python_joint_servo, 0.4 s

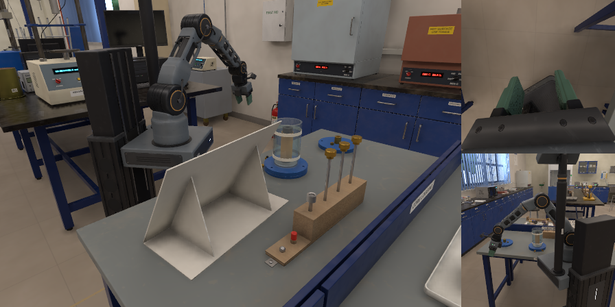R joints -66 32 98 0 31 -1, 282 496 989, 14 31 -94, 92 -40 0, 51. Torso joints 539. Base. Camera 505 -1008 1334, -18 90 -39, 98 19 -3
arm.servo_j([-1.151, 0.553, 1.703, 0.002, 0.538, -0.012])
arm.gripper.move(0.051)
torso.move(0.539)
base.move(0.000, 0.000, 0.000)

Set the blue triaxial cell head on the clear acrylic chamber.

arm.servo_j([-1.152, 0.555, 1.701, 0.002, 0.538, -0.010])
base.move(0.002, 0.000, -0.045)
